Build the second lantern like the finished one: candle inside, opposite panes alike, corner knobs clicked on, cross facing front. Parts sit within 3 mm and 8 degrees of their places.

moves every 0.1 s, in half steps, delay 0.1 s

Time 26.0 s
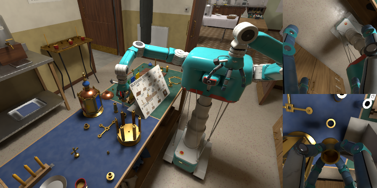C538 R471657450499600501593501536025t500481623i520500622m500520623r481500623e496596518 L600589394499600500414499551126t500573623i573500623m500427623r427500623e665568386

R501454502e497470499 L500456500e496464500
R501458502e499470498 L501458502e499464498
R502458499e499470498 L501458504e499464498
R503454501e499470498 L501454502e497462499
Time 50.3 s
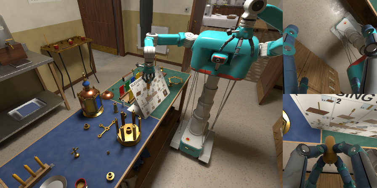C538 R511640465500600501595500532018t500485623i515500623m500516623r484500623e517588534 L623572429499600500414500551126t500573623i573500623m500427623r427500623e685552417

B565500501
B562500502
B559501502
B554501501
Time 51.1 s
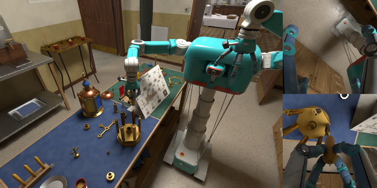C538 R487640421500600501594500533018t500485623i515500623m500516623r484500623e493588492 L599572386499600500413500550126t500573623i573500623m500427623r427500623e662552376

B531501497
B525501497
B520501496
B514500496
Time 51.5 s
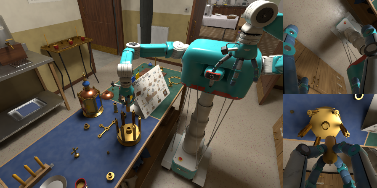C538 R481640411500600501594500533018t500485623i515500623m500516623r484500623e488588483 L593572376499600500413500550126t500573623i573500623m500427623r427500623e657552368

B508500496
hold
hold
hold
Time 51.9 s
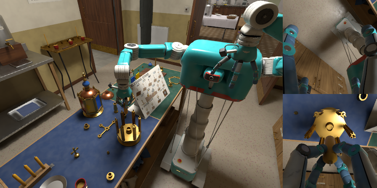C538 R479640408500600501595500533018t500485623i515500623m500516623r484500623e486588481 L590572372499600500414500550126t500573623i573500623m500427623r427500623e655552364

hold
hold
hold
hold
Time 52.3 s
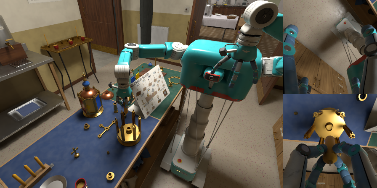C538 R479640408500600501595500533018t500485623i515500623m500516623r484500623e486588480 L590572372499600500414500550126t500573623i573500623m500427623r427500623e654552364

R510512498500498500500
R514532492
R510554494497498499500
R505566496
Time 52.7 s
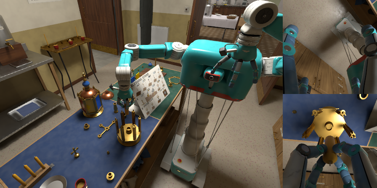C538 R480644408500600501594500533018t500485622i515500623m500516623r484500623e486590480 L591572373499600500414500550126t500573623i573500623m500427623r427500623e655552364

R503570501500500500500
R501570502
R500570500
R501570502
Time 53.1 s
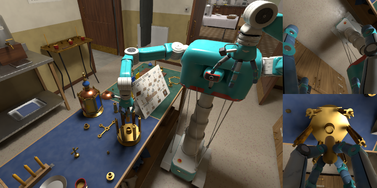C538 R481661407500600501594500534018t500485622i515500623m500516623r484500623e487599478 L591572372499600500414500550126t500573623i573500623m500427623r427500623e655552364

R503556501
R501538502
R503518501
R503504501
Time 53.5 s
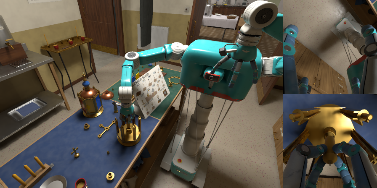C538 R481673407500600500594500534018t500485622i515500623m500516623r484500623e487603478 L591572372499600500414500550126t500573623i573500623m500427623r427500623e655552364

R501498502
hold
hold
hold
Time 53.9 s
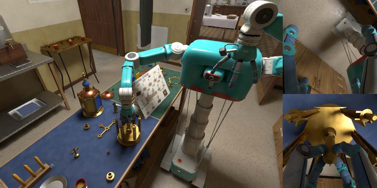C538 R481673407500600500594500534018t500485622i515500623m500516623r484500623e487603478 L591572372499600500414500550126t500573623i573500623m500427623r427500623e655552364

R501502502
R501506502
R501506502
R501504502
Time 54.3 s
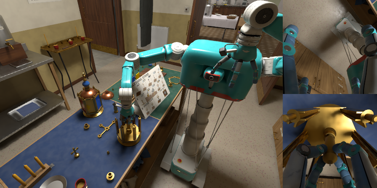C538 R481674407500600500594500534018t500485622i515500623m500516623r484500623e487604477 L591572372499600500414500550126t500573623i573500623m500427623r427500623e655552364

R501508502
R501512502
R501512502
R501512502
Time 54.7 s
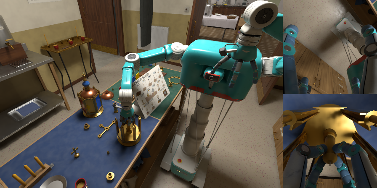C538 R481677407500600500594500534018t500485622i515500623m500516623r484500623e488605477 L591572372499600500414500550126t500573623i573500623m500427623r427500623e655552364

R503512501
R503510501
R501506502
hold
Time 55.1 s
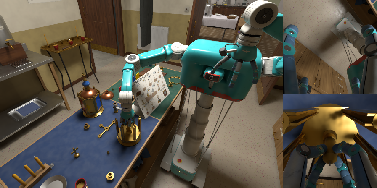C538 R481680407500600500594500534018t500485622i515500623m500516623r484500623e488607477 L591572372499600500414500550126t500573623i573500623m500427623r427500623e655552364

R501498502
hold
Rt500512494i483500491m501481490r518500491
Rt500504498i494500497m500493497r506500497
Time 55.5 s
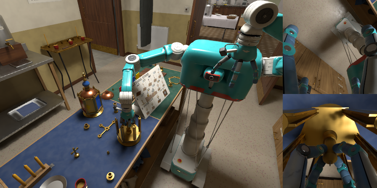C538 R481680407500600500594500534018t500485622i515500623m500516623r484500623e488607477 L591572372499600500414500550126t500573623i573500623m500427623r427500623e655552364

R501496502t500499500i501500500m500501500r499500500
Rt500498500i502500500m500502500r498500500
Rt500497500i503500500m500503500r497500500
Rt500496500i504500500m500504500r496500500
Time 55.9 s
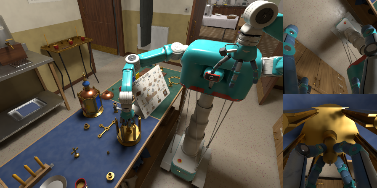C538 R481680407500600500594500534023t500482623i518500623m500518623r482500623e488607477 L591572372499600500414500550126t500573623i573500623m500427623r427500623e655552364

R501494502t500493500i506500500m500506500r494500500
R501484502t500495500
R501468502i504500500
R503448501t500499500
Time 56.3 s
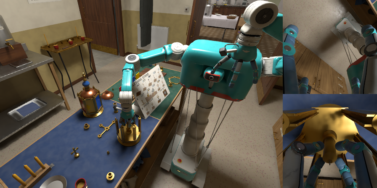C538 R481678407500600500594500534034t500476623i523500623m500524623r477500623e488605477 L591572372499600500414500550126t500573623i573500623m500427623r427500623e655552364

R503430501r499500500
R501418502
R501414504
R501410519
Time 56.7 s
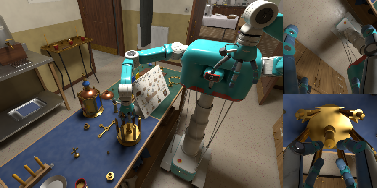C538 R481663407500600500594500534036t500476623i525500623m500524623r476500623e486598479 L591572372499600500414500550126t500573623i573500623m500427623r427500623e655552364

R502408538
R501420564500502500500
R500438584
R501456596500502500500
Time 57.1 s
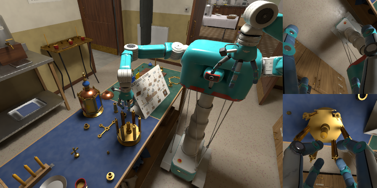C538 R481645417500600500594500533036t500476623i525500623m500525623r475500623e485588492 L591572372499600500414500550126t500573623i573500623m500427623r427500623e655552364

R502468604500504500500
R502476606
R500482607501504497500
R500488607
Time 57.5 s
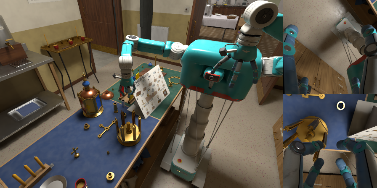C538 R480639439499600500595501531036t500476623i525500623m500525623r475500623e488580515 L591572372499600500414500550126t500573623i573500623m500427623r427500623e655552364

R502488606500502500500
R502488606500502500500
R502488606500504500500
R501490609
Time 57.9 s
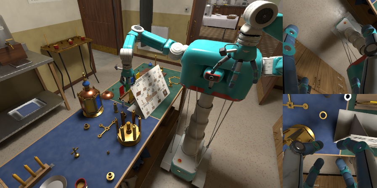C538 R480637462500600500596500529036t500476623i525500623m500525623r475500623e499568534 L591572373499600500414500550126t500573623i573500623m500427623r427500623e655552364

R501494609502504499500e570454565
R500506607
R500522601499502498500
R500544594500502500500
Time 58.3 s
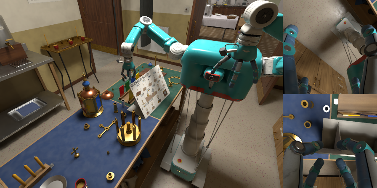C538 R480637483500600500596500526036t500476623i525500623m500525623r475500623e511560544 L591572373499600500414500550126t500573623i573500623m500427623r427500623e655552364

R501562581500502500500
R501580559500502500500
R499592541
R498596522
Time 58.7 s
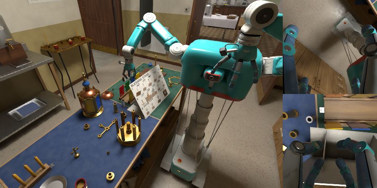C538 R479653501500600499597500525036t500476623i525500623m500525623r475500623e515557547 L591572373499600500414500550126t500573623i573500623m500427623r427500623e655552364

R500588511
R501566504
R501542502
R501520502
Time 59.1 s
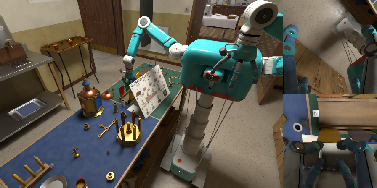C538 R479671503500600500597500525036t500476623i525500623m500525623r475500623e507563542 L591572372499600500414500550126t500573623i573500623m500427623r427500623e655552364

hold
hold
hold
hold
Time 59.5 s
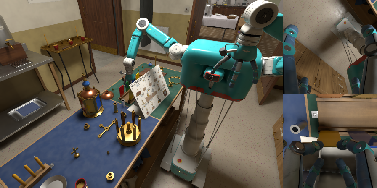C538 R479672503500600500597500525036t500476623i525500623m500525623r475500623e507563542 L591572373499600500414500550126t500573623i573500623m500427623r427500623e655552364

hold
R499496498
hold
hold
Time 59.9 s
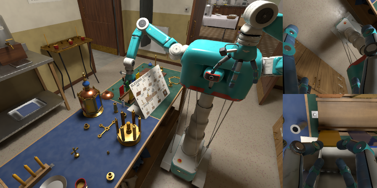C538 R479672503500600500597500525036t500476623i525500623m500525623r475500623e507563542 L591572373499600500414500550126t500573623i573500623m500427623r427500623e655552364

hold
R502516499500502500500t500504500i495500500m500494500r505500500
R501532497
R499536498500502500500t500504500r505500500
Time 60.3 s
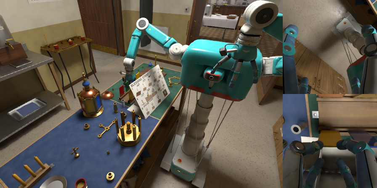C538 R479675503500600500597500524032t500477623i523500623m500522624r477500623e505565541 L591572373499600500414499550126t500573623i573500623m500427623r427500623e655552364

R500532500t500502499i496500498m500495498r504500498
R501526502t500508497i489500495m500488495r512500495
R501518502t500502499i496500498m500495498r504500498
R501508502t500507497i490500496m500489495r511500495
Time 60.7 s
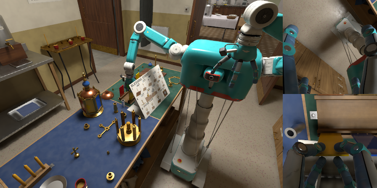C538 R479682502500600500597500523017t500483621i515500620m500514621r485500621e501569538 L591572373499600500414500550126t500573623i573500623m500427623r427500623e655552364

Rt500497502i505500503m500506503r495500503
Rt500501500i499500500m500499500r502500500
Rt500496503i507500504m500510504r492500504
Rm500506502r495500502
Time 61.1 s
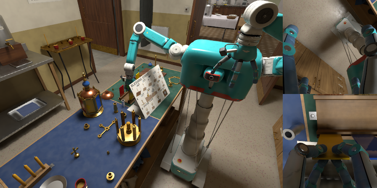C538 R479682502500600500597500523016t500484622i514500621m500513621r487500621e501569538 L591572373499600500414500550126t500573623i573500623m500427623r427500623e655552364

Rt500501501i500500502m500499502r500500502
Rt500505500i496500500
R501498502i494500500r505500500
Rt500505500i495500500m500494500r505500500
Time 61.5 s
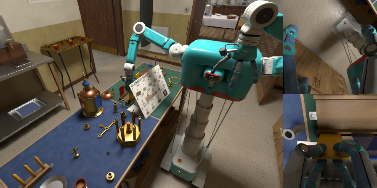C538 R479682502500600500597500523016t500485623i515500623m500514624r485500623e501569538 L591572373499600500414500550126t500573623i573500623m500427623r427500623e655552364

Rt500505500i495500500m500494500r505500500
Rt500505500i494500500m500494500r505500500
Rt500502500i494500500m500497499r506500500
Rt500503499i496500498m500494497r505500498
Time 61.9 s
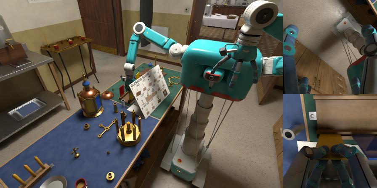C538 R479682503500600500597500523008t500489624i511500624m500510624r489500624e501569538 L591572373499600500414500550126t500573623i573500623m500427623r427500623e655552364

Rt500508495i489500493m500486492r512500493
Rt500513492i482500487m500480487r518500487
R501496502t500514491i481500487m500479486r519500487
R501482502m500480487
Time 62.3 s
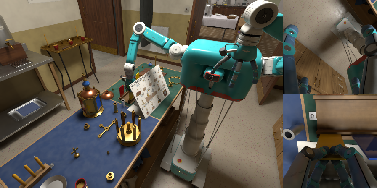C538 R479682503500600500597500523004t500491623i509500623m500508623r492500623e501569538 L591572373499600500414500550126t500573623i573500623m500427623r427500623e655552364

R501466502t500512493
R500454500
R502446499i483500489r517500489e528478522
R496428491500498500500
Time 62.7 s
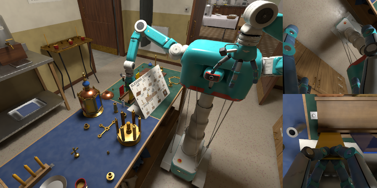C538 R479677503500600500597500523003t500492622i508500622m500508623r492500622e504566540 L591572373499600500414500550126t500573623i573500623m500427623r427500623e655552364

R488414481500494500500
R477412462500486500500
R467420442500480500500 L500498500
R457438427499476498500
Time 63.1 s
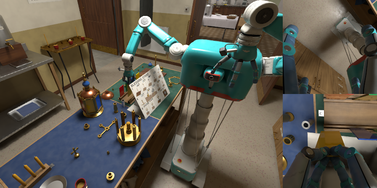C538 R475658496499600500595501530003t500492622i508500622m500508623r492500622e509561544 L591572373499600500414500550126t500573623i573500623m500427623r427500623e655552364

R449450419499472498500
R449460412500470500500
R454466408501470502500
R459468404500468500500
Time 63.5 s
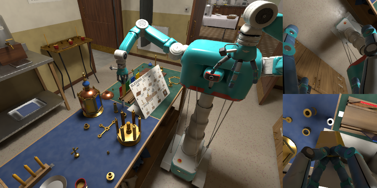C538 R465648478500600500587500550003t500492622i508500622m500508623r492500622e499569534 L591572372499600500414500550126t500573623i573500623m500427623r427500623e655552364

R465466404500468500500
R473466401498468501500
R478466399499468503500
R487466400501468502500e470522415
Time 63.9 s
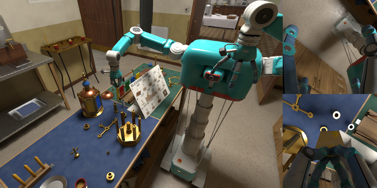C538 R459642459501600499574500567003t500492622i508500622m500508623r492500622e491576523 L590572372499600500414500550126t500573623i573500623m500427623r427500623e655552364

R495464397500466500500e476516409
R503464396500466500500
R510466398500468500500
R515466400498470501500
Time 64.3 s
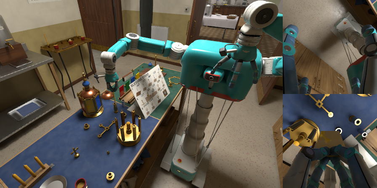C538 R458634433501600500552500585003t500492622i508500622m500508623r492500622e486581498 L590572372499600500413500550126t500573623i573500623m500427623r427500623e654553365

R521468400499470503500
R528472399501470502500
R528480401500470500500
R526502413498472501500
